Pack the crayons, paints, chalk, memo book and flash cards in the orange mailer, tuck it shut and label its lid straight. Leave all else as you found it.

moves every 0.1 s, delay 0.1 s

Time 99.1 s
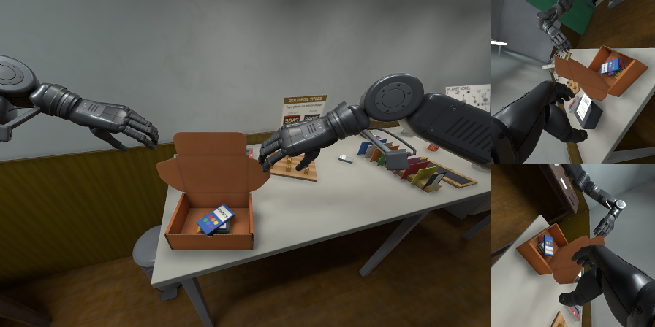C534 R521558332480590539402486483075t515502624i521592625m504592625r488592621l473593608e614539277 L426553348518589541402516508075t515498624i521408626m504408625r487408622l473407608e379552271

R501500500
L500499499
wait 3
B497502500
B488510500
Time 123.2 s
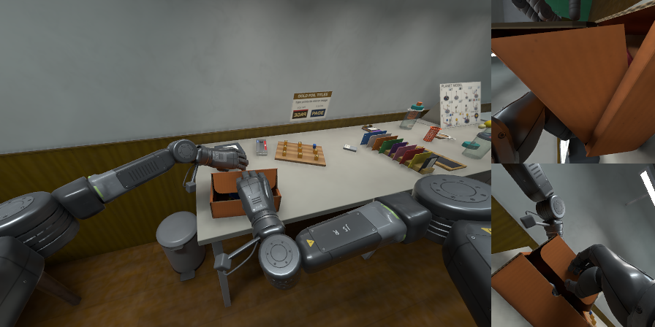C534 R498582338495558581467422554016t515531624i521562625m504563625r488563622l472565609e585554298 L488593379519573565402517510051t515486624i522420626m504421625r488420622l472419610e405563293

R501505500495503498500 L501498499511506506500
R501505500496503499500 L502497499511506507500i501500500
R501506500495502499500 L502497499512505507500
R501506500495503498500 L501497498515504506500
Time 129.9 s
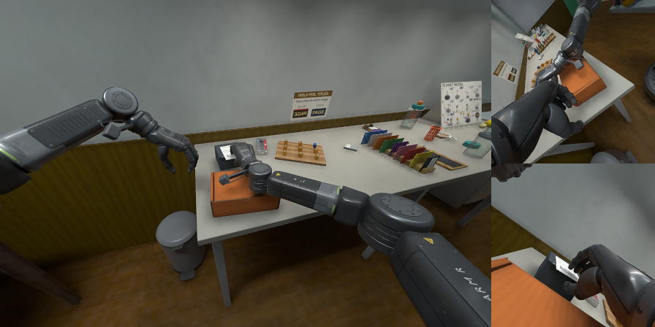C535 R487590394474567569477426563026t515526624i521567625m504567625r488567622l472570609e572570301 L449576354502600501401502484036t515479625i521428625m504428625r488427622l472425610e394542283

hold
hold
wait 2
Rt500505500i500495500m500495500r500495500l500495500
hold
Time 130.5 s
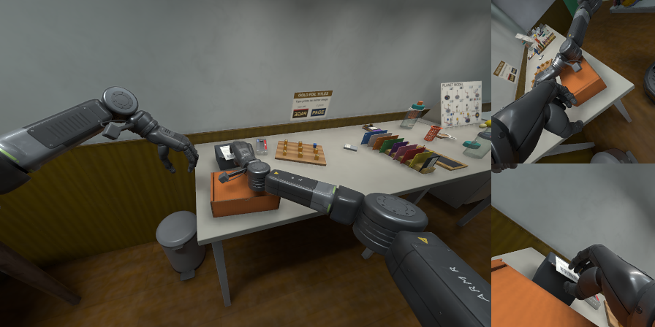C535 R486590396474567570477426563026t515526624i521567625m504567625r488567622l472570609e570571301 L449576354502600501401502484036t515479625i521428625m504428625r488427622l472425610e393542283

Rt500505500i500495500m500495500r500494500l500495500
Rt500505500i500495500m500495500r500494500l500495500
Rt500504500i500495500m500495500r500494500l500495500
Rt500505500i500495500m500495500r500494500l500495500
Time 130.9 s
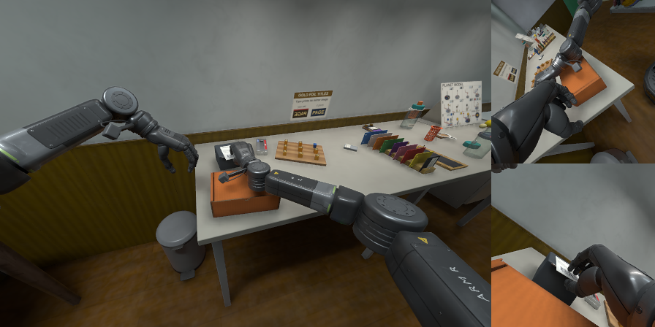C535 R486590396474567570477426563014t515532625i521561625m504561625r488561622l472564609e570571301 L449576354502600501401502484036t515479625i521428625m504428625r488427622l472425610e393542283

Rt500505500i500495500m500495500r500494500l500495500
Rt500505500i500495500m500495500r500494500l500495500
Rt500500499i500494500m500499500l500495500
Rt500505498i500497499m500498498r500497499l501495500
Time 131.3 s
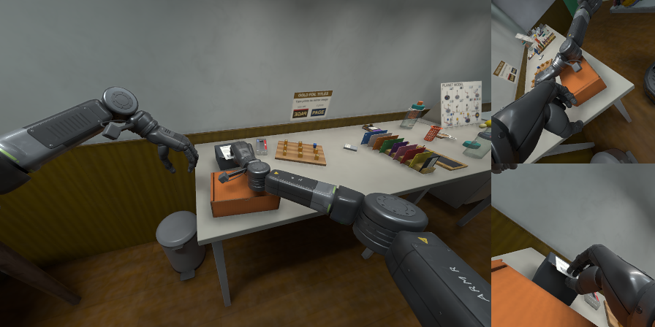C535 R486590396474567570477426563005t515536625i521556626m504557626r488553622l472557609e570571301 L449576354502600501401502484036t515479625i521428625m504428625r488427622l472425610e393542284

Rt501512495i499495497m500496497
Rt502519494i499493496m500495498r500497499 L501499499
Rt502518494i499492496l500499500
Rt502514495m500495498r501496498
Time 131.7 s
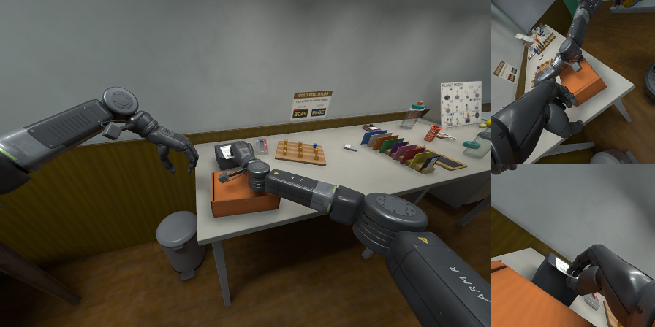C535 R486590396474567570477425562001t515539623i521555625m504556625r487553622l473553609e570570301 L449576354502600501401502484036t515479625i521428625m504428625r488427622l472425610e393542284

Ri499490496m500494497r501494497
Rt502511496
Ri500491497
R501502499
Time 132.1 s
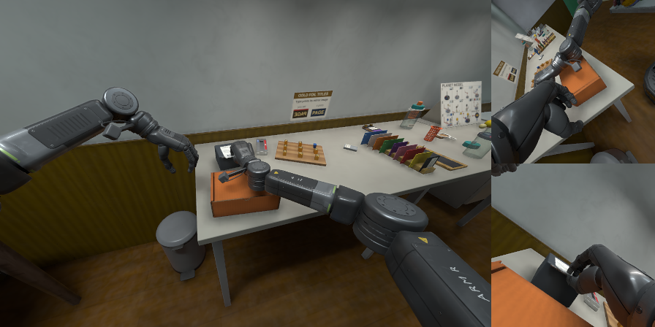C535 R486589396474566570477425562000t515541623i521554625m504556625r487553622l472552609e570570301 L449576354502600501401502484036t515479625i521428625m504428625r488427622l472425610e394542284

R501497500
R500490502e497489502
R499481505e494483503
R498473507t501512496
R497469510m501497499
